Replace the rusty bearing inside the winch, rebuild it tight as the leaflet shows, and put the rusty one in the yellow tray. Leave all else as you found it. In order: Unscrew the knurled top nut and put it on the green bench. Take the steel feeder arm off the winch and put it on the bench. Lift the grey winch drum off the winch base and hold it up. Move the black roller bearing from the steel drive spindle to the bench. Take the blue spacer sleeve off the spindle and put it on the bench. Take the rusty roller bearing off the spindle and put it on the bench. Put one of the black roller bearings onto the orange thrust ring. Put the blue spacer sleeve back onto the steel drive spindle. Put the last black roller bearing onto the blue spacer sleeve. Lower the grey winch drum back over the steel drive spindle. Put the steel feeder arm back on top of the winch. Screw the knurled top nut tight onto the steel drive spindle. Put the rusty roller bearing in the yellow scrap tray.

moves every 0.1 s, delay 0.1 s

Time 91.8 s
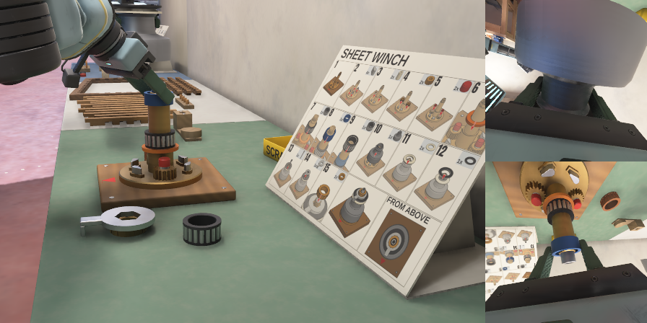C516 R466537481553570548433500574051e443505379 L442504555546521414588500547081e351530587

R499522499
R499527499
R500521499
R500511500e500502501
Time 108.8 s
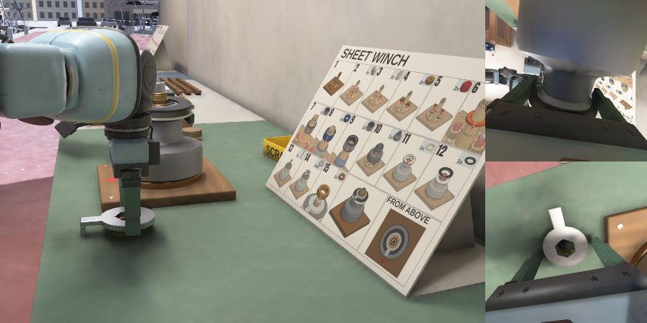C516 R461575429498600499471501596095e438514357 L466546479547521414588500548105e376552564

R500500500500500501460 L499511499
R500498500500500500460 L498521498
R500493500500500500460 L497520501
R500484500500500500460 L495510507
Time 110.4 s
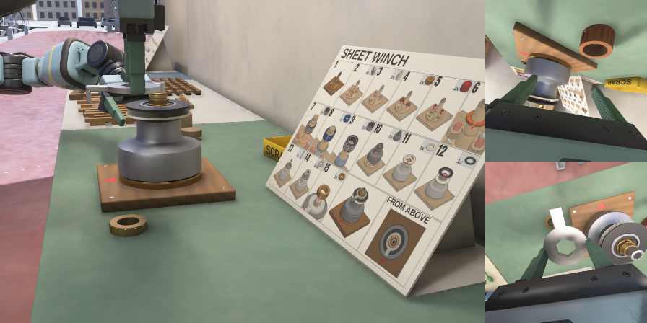C516 R463526449499600499472500596071e440490382 L451555522553559439575502566105e352535586

R504496550 L495521528510494507500
R504497550 L497532519507496505500
R504499548 L498530509
R504501542 L499521502501499501500
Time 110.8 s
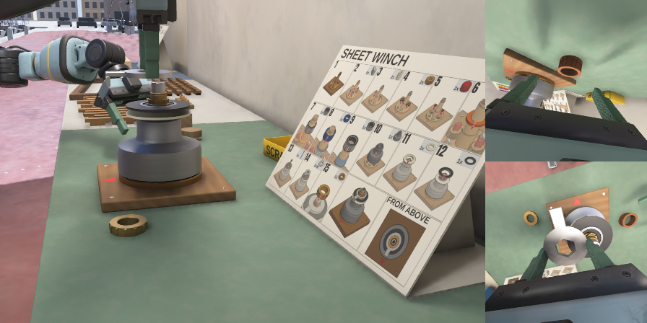C516 R464524468499600500472500596071e440489398 L449563532552570451569500573105e350535586

R503507526 L500511500
R502511510 L500503499
R501508501 L500500499
R500502500
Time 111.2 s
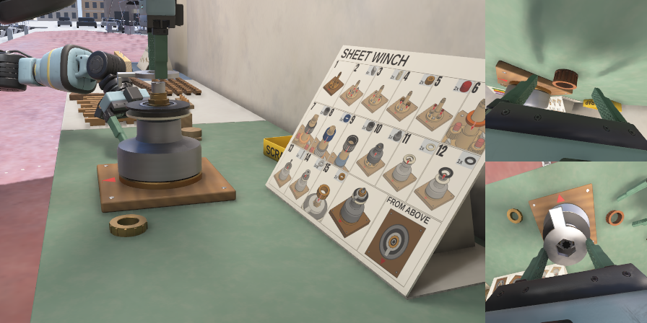C516 R466527481500600500472500596071e438490411 L449569533551571452568500573105e349537586

hold
hold
hold
hold
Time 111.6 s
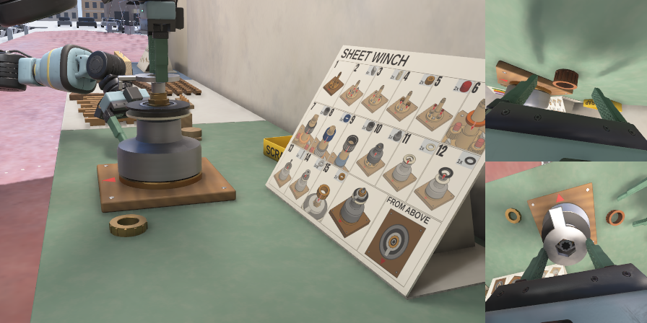C516 R466527481500600500472500596071e438490411 L449569533551571452568500573105e349536586

hold
hold
hold
R499499499
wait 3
R500506500
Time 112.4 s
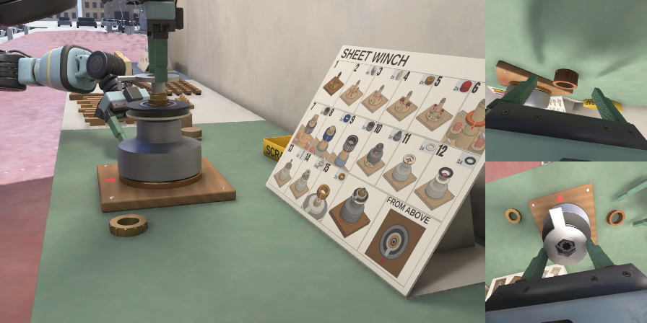C516 R466527480500600500472500596071e438490411 L449569533551571452568500573105e349536586

R501513500
R501517500
R501517500
R500512500e501503496
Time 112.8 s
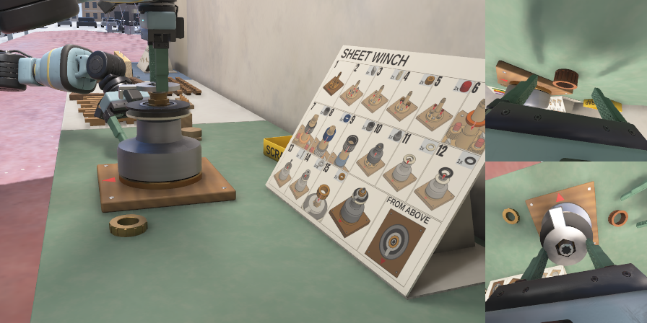C516 R466534480500600500472500596071e439494410 L449569533551571452568500573105e349536586

R500507500
R500502500
hold
hold
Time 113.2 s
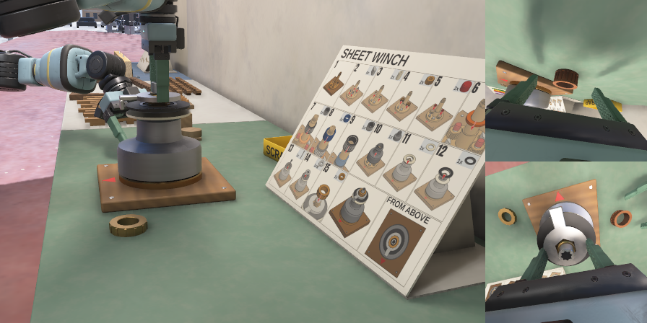C516 R466536480500600500472500596071e439494409 L449569533551571452568500573105e349537586

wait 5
R500502501
hold
hold
R500502501
R500502502
R500502501
hold
hold
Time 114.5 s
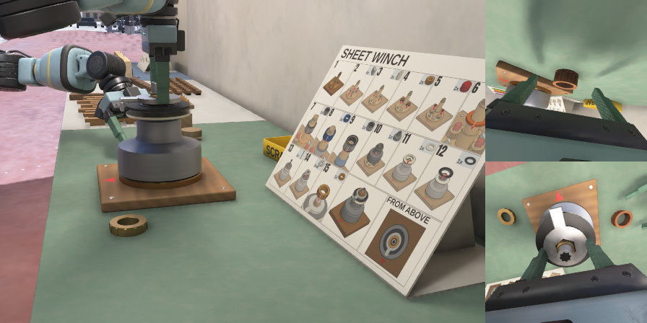C516 R466537481500600500472500596071e439494410 L449569533551571452568500573105e349537586

hold
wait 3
R500502500
R500504500
hold
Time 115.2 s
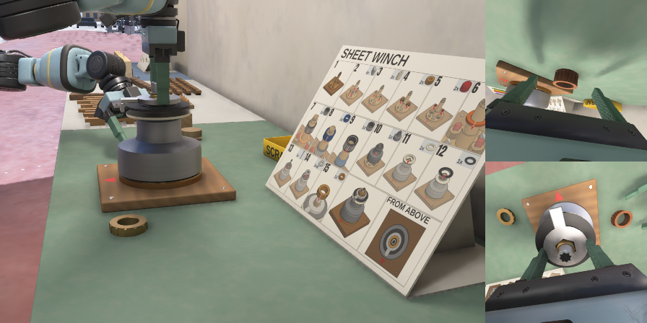C516 R466538481500600500472500596071e439495410 L449569533551571452568500573105e349537586

R500500500
hold
hold
R500501500500500500517
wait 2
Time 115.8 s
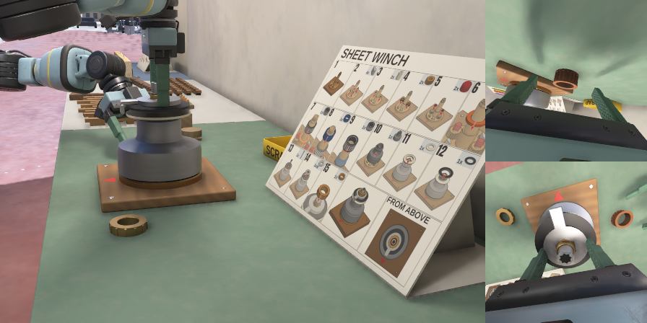C516 R466538481500600500472500596087e439495410 L449569533551571452568500573105e349537586

hold
R499496500
R499489500
R500479497
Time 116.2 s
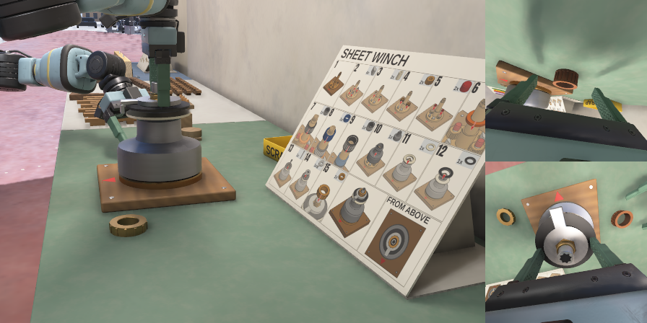C516 R466536481500600500472500596088e439494410 L449569533551571452568500573105e349537586

R499468491
R498469478500499500500
R496483463500497500500
R496496452500497500500
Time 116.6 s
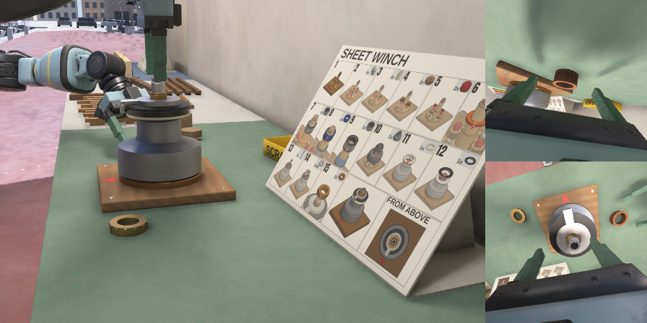C516 R465525472500600500470500595088e439489401 L449569533551571452568500573105e349537586

R496502449500497500500
R495504450499496500500e501503449
R494506450499496501500e498505450
R495511452500496501500e496508452
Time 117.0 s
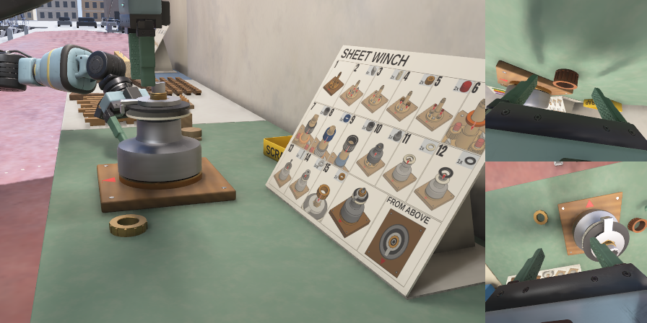C516 R463526452501600500465500594088e441490384 L449569533551571452568500573105e349537586

R496519455500496501500
R496529461499496501500
R497538469499496500500
R498544479500496500500
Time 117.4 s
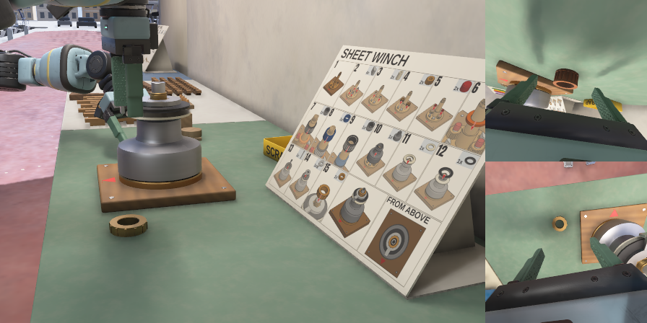C516 R461538432500600500459500591088e438498360 L449569533551571452568500573105e349537586

R499547489500496500500
R499548495500496500500e500521493
R499547499500497501500e500517495
R500539500500498500500e501516499
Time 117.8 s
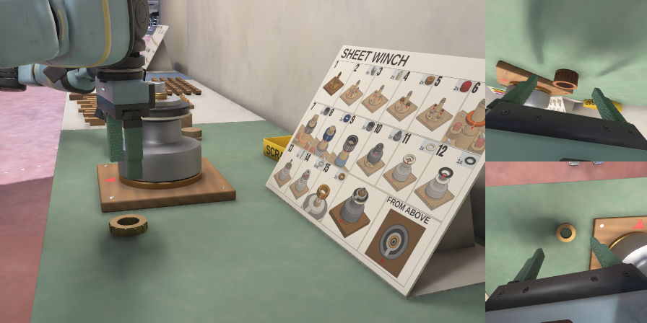C516 R460559429500600500454500589088e438507356 L449569533551571452568500573105e349537586

R500527500500498500500e501513500
R500515500e500507500 Le500497501
R500506500
hold
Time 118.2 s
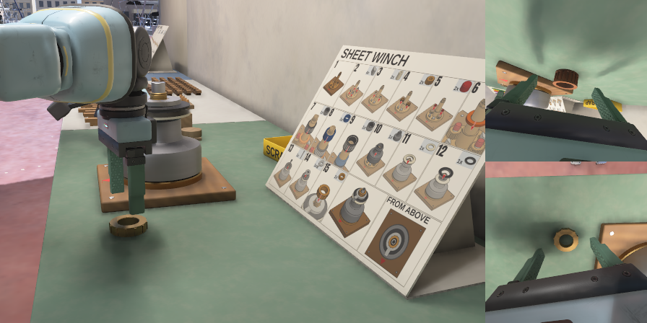C516 R460567429500600500452500588088e438511356 L449569533551571452568500573105e349536586

hold
hold
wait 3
R500504500500503500486
R501509500500506500500
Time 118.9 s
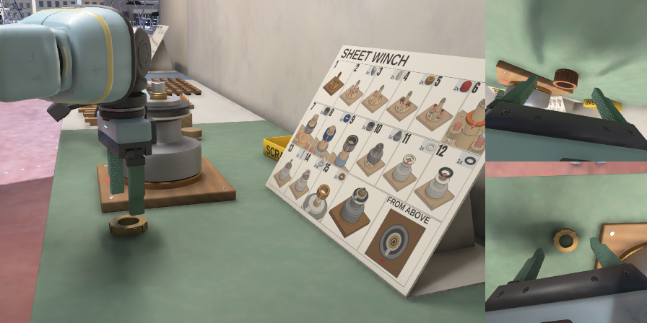C516 R460568429500600500453500588088e438511356 L449569533551571452568500573105e349536586

R501515500500510500500
R501518501500513500500
R500518500500509500500
R500515500
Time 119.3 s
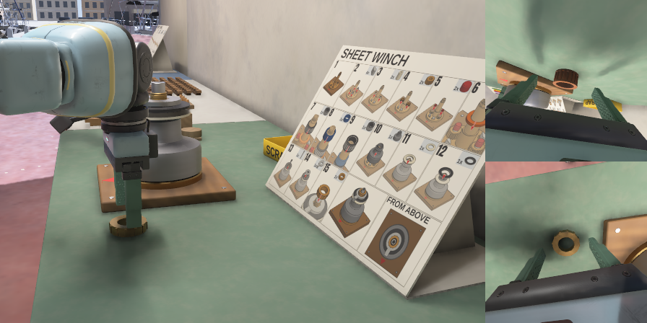C516 R461574429500600500467500594074e438515356 L449569533551571452568500573105e349536586

R500508500
R500503500
hold
hold
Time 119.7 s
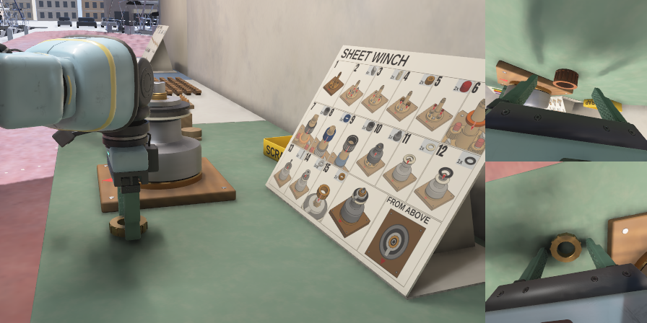C516 R461578429500600500468500595074e438516356 L449569533551571452568500573105e349536586

R500500500500500500460
R500500500500500500460
R500500500500500500460
R500500500500500500460
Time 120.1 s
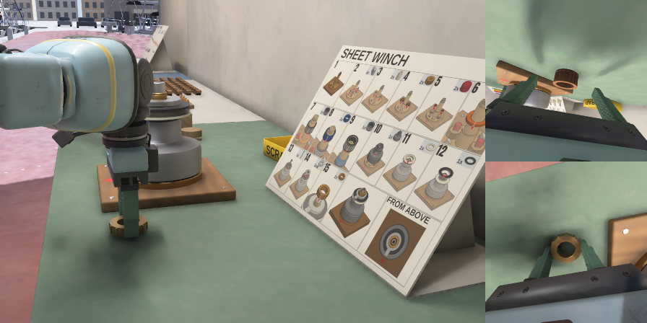C516 R461578429500600500468500595052e438516356 L449569533551571452568500573105e349536586

R500498500500500500490
R500492500500499500490
R500483500500498500490
R500468500500497499500
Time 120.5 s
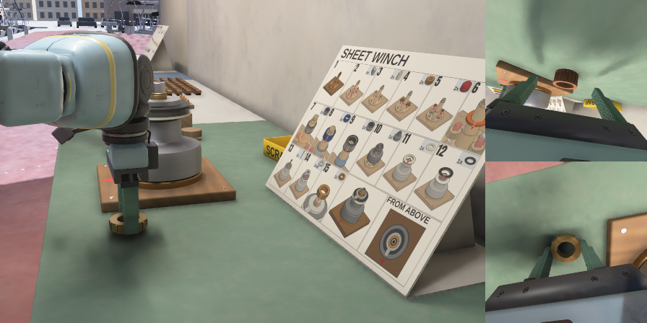C516 R461574429500600500466500594052e438515356 L449569533551571452568500573105e349536586

R500455500500496500500
R500449500500495500500e499475501
R500448501500494500500e499475503
R500447503500494500500e499475506
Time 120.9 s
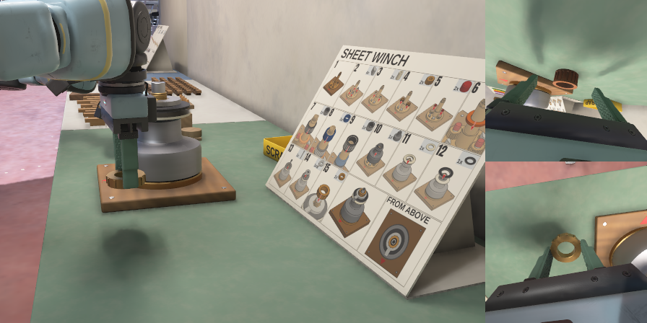C516 R461556429500600500461500592052e438508356 L449569533551571452568500573105e349536586

R501449506500494500500
R501452514499493500500
R502456524500493500500
R503464535500493500500
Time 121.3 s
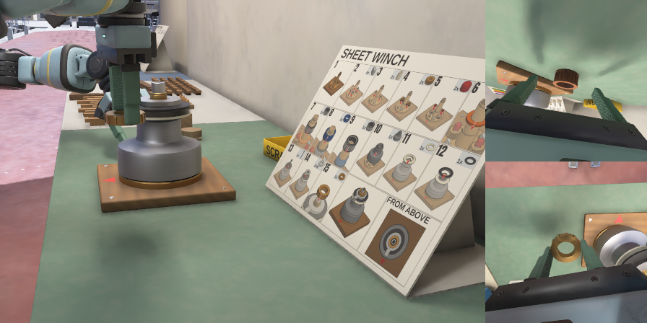C516 R461532435500600500450500587052e439495364 L449569533551571452568500573105e349536586

R504474543500493500500e504477544
R504484548500493500500e501476548
R504491551500493499500e500484551
R504496552500494499500e499493552
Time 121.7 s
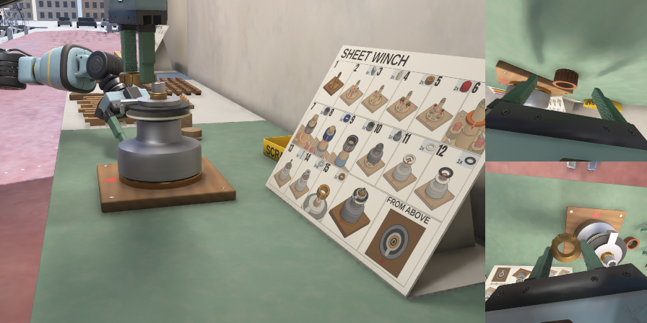C516 R463524456500600500441500581052e440487385 L449569533551571452568500573105e349536586

R505498551501495500500
R505499549501495500500
R504502544500495499500
R503508529500497499500
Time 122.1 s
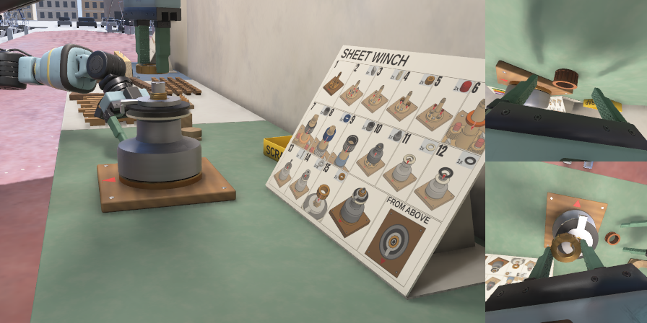C516 R465523477500600500435500576052e437486408 L449569533551571452568500573105e349536586

R502512512
R501509502
hold
R500500500
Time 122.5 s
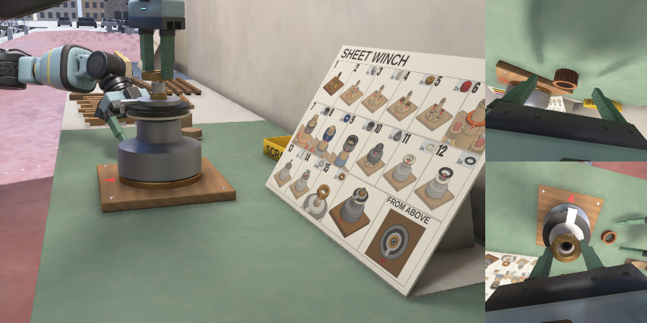C516 R465527480500600500435500576052e437488411 L449569533551571452568500573105e349536586

hold
hold
hold
hold
R500507500
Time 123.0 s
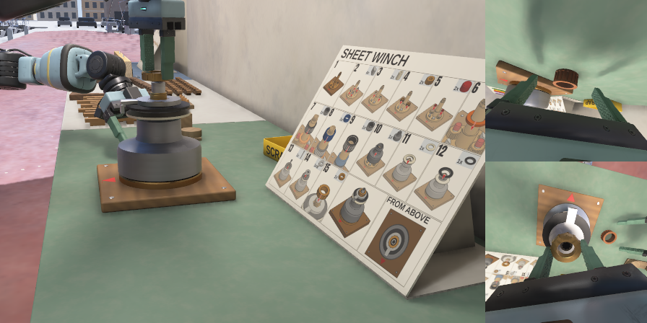C516 R465527480500600500435500576052e437488411 L449569533551571452568500573105e349536586

R501513501
R501515501
R500512500500503500500
R500506500500521500500
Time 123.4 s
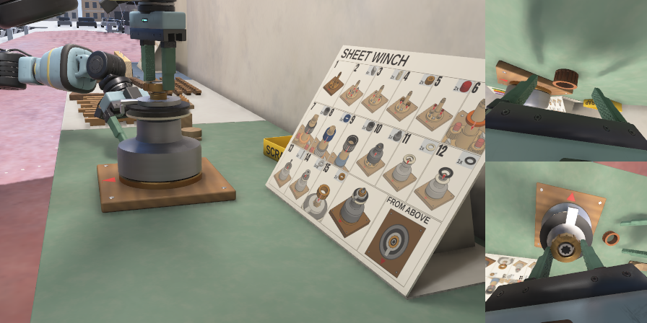C516 R466533481500600500436500577052e438491410 L449569533551571452568500573105e349536586

R500502500500541500500
R500500500500549500500e498493499
R500500500500551500500
R500500500500551500500
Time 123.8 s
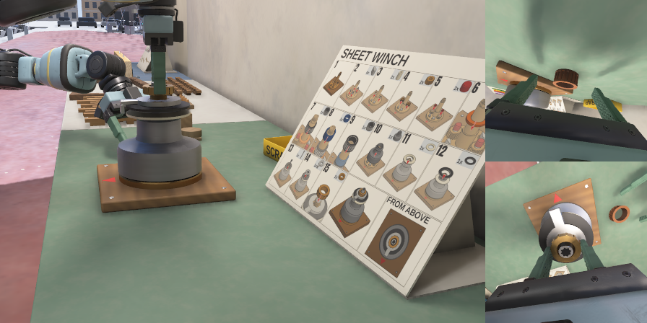C516 R466533481500600500499500600052e438489410 L449569533551571452568500573105e349536586

R500500500500551500500
R500500500499551500500
R500500501499551500500
R500501501499551500500
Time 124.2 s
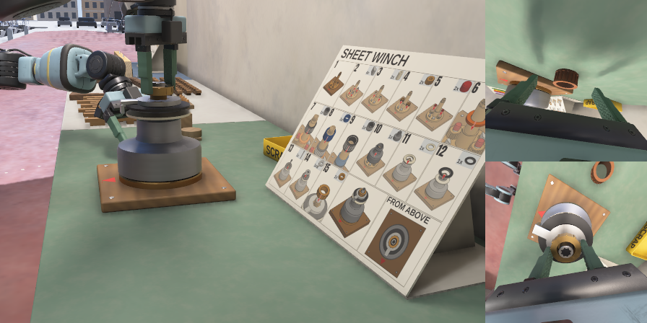C516 R466533480500600500569500572052e437488410 L449569533551571452568500573105e349536586

R500501501499551500500e497493503
R500501501499551500500
R501501501499551501500
R501501501499552501500
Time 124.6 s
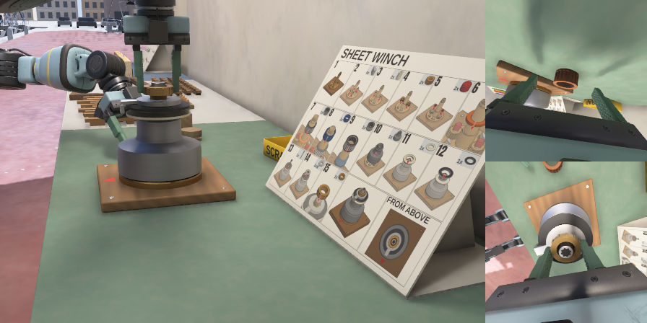C516 R466533480500600500600500504052e436485410 L449569533551571452568500573105e349536586

R501501501499552501500
R501501501500551501500e496492502
R501501501500551500500
R501501501500551500500
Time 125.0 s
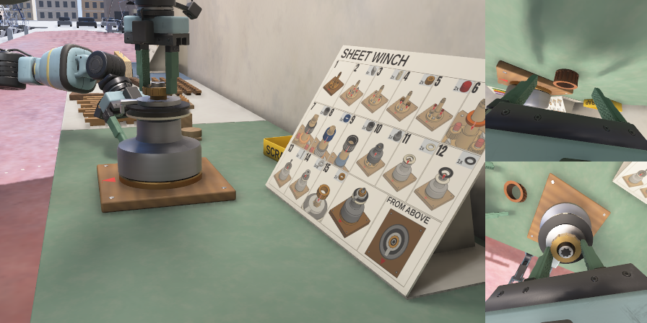C516 R465533480500600500573500432052e435482410 L449569533551571452568500573105e349536586

R501501501500551500500
R501501501500551500500
R502501501500551500500
R502501501500551500500
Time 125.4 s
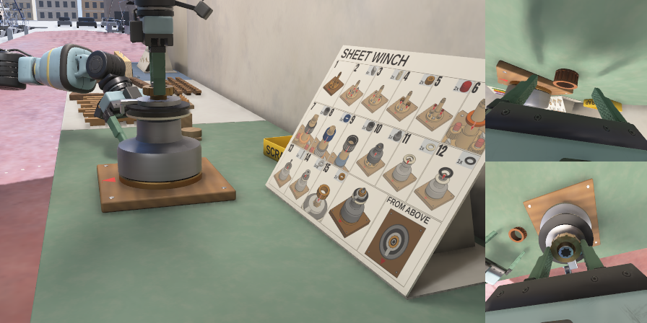C516 R465533481500600500505500400052e434480411 L449569533551571452568500573105e349536586

R502501500500551500500
R502501500500551500500e495491503
R502501500500551500500
R502501500500551500500
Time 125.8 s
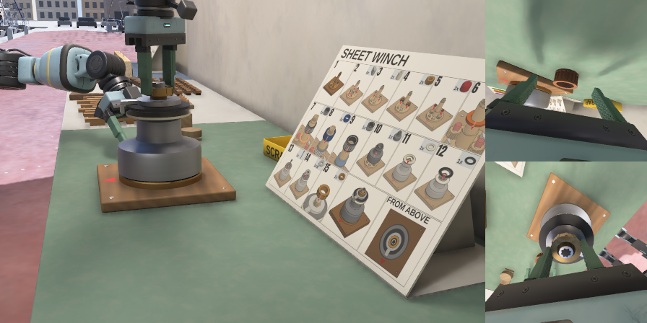C516 R465533481500600500433500426052e431476412 L449569533551571452568500573105e349536586

R501501500500550500500
R501501500500551500500
R501501500500548501500
R501501500500530501500
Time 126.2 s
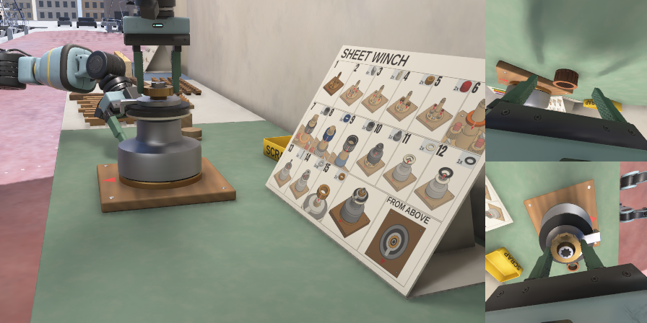C516 R465533481500600500401500483052e430474413 L449569533551571452568500573105e349536586

hold
hold
hold
R500500500500500500500
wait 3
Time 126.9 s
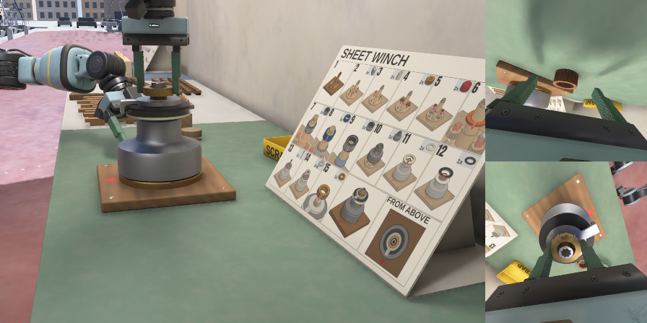C516 R465533481500600500400500500052e429473413 L449569533551571452568500573105e349536586

R501500500500500500514
R501500500500500500510
hold
hold
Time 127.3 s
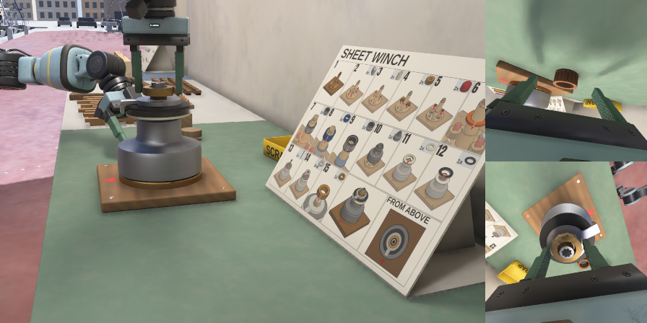C516 R466533481500600500400500501062e429473413 L449569533551571452568500573105e349536586

R499500500500491500500
R500501500500470501500
R501501499500453501500
R500501499500447500500
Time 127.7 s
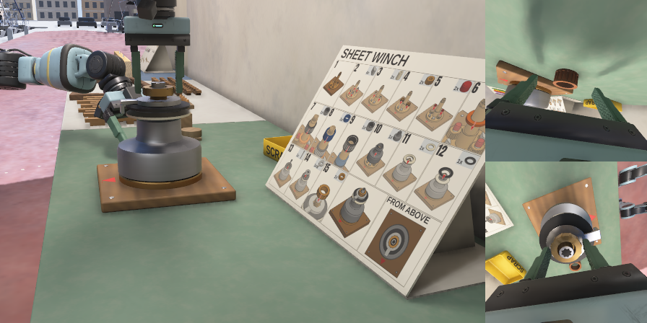C516 R466534481499600500404500471062e430474413 L449569533551571452568500573105e349536586

R500500500500446500500
R500500500500446500500
R500500500501446500500
R500500500501446500500e503504498
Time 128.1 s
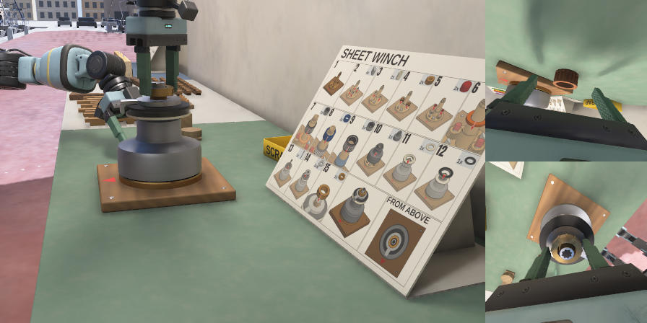C516 R466534481500600500466500406062e433479411 L449569533551571452568500573105e349536586

R500500500500446500500
R499500500500447500500
R500501500500447500500
R501500500501446500500
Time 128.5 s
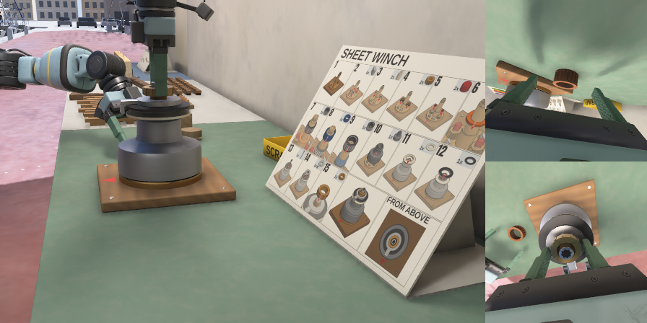C516 R466534481500600500545500411062e435482411 L449569533551571452568500573105e349536586

R500500500501445500500
R500500500500447500500
R500500500500446500500
R500500501500446500500e501504500
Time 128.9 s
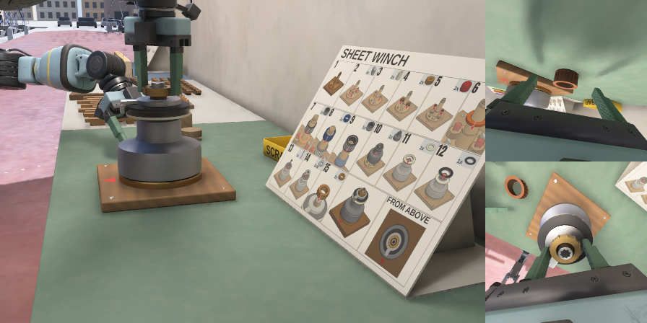C516 R466534481500600500593500463062e436485410 L449569533551571452568500573105e349536586

R500501500500446500500
R500500500500446500500
R500500500501445500500
R500500500501446500500
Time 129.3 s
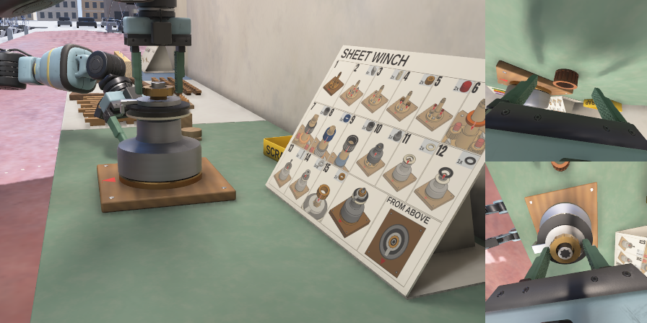C516 R466534481500600500585500552062e437488410 L449569533551571452568500573105e349536586

R500500500500446500500
R500500500500447500500e501502502
R500500500500446500500
R500500500500446500500
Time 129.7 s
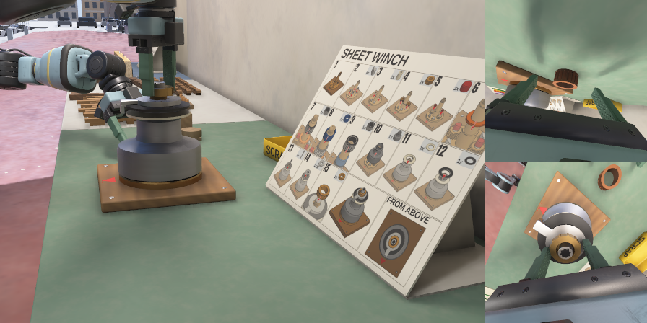C516 R466534481500600500520500598062e438490410 L449569533551571452568500573105e349536586

R500500500500445500500
R500500500500446500500
R500500500500446500500
R500500500500446500500
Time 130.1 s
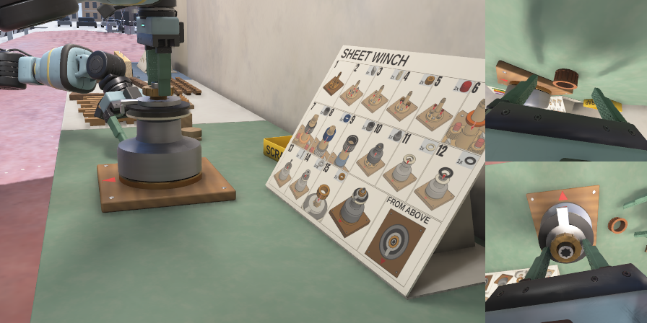C516 R466534481500600500442500581062e439492410 L449569533551571452568500573105e349536586

R500500500500454500500
R500500500500476500500
R500500500500493500500
hold
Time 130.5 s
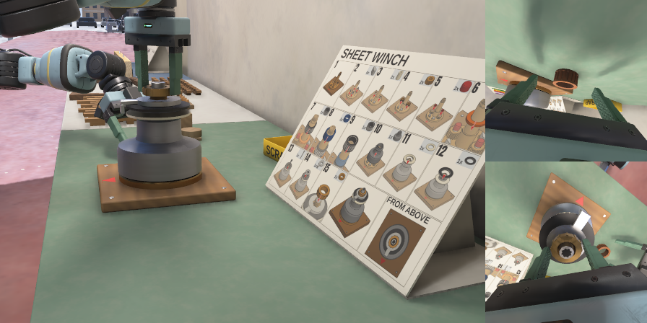C516 R466534481500600500413500550062e439493410 L449569533551571452568500573105e349536586

hold
R500500500500500500460
R500500500500500500460
R500500500500500500460
R501500500500501500490
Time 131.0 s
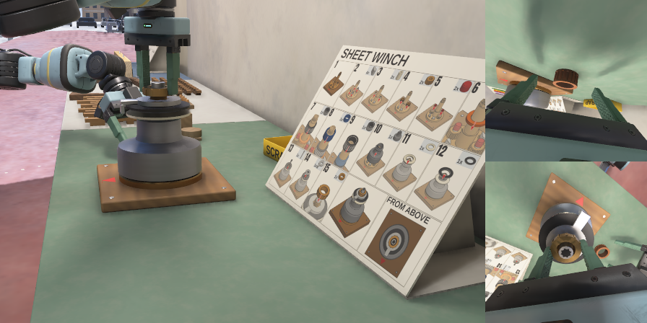C516 R466534481500600500413500550052e439494410 L449569533551571452568500573105e349536586

R501500500500509500490e499496500
R501500500500530500490
R501500500500547500500
R501500500499554500500
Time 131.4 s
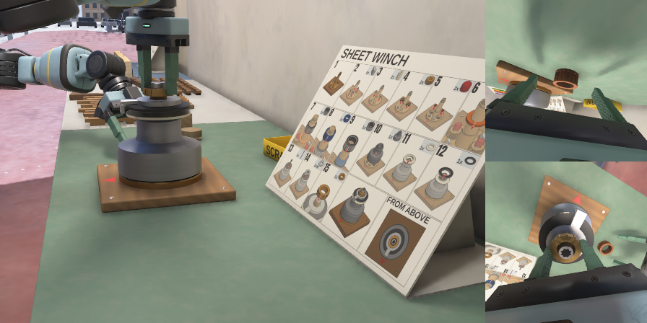C516 R466534481500600500425500566052e439492410 L449569533551571452568500573105e349536586

R500500500499554500500
R500500500499555500500
R500500500499554500500e497493499
R500500500499554500500
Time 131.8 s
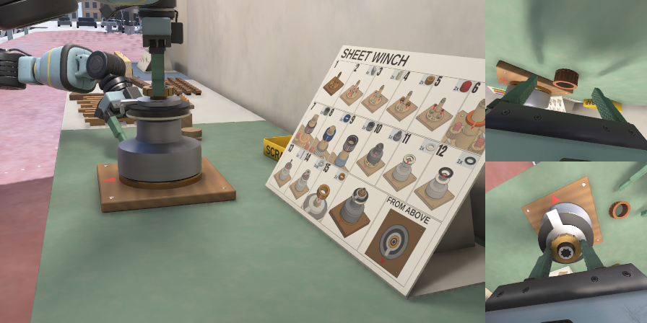C516 R466534481500600501507499600052e438490410 L449569533551571452568500573105e349536586

R500500500499554500500
R500500501499554500500
R500500501499554500500
R500500501499554501500
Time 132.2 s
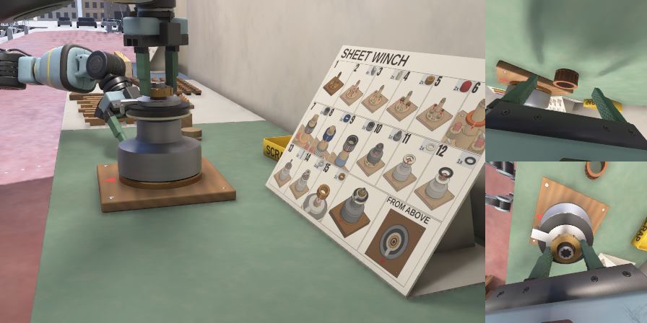C516 R466534480501600501578499563052e438488409 L449569533551571452568500573105e349536586

R500501501499554501500e496492503
R501501501499554501500
R501501501499553501500
R501501501500554501500
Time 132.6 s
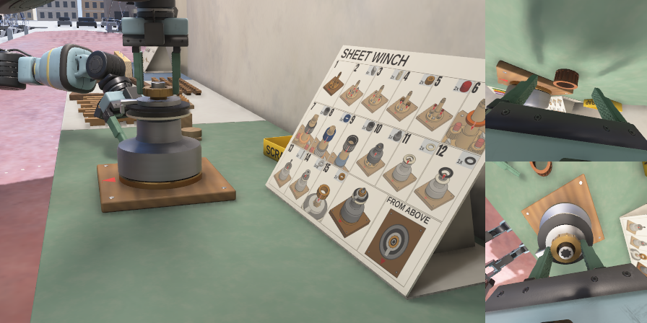C516 R465534480501600500599499486052e436485410 L449569533551571452568500573105e349536586

R501501501500554501500
R501501501500554501500
R501501501500554501500
R501501501500554501500e496492503
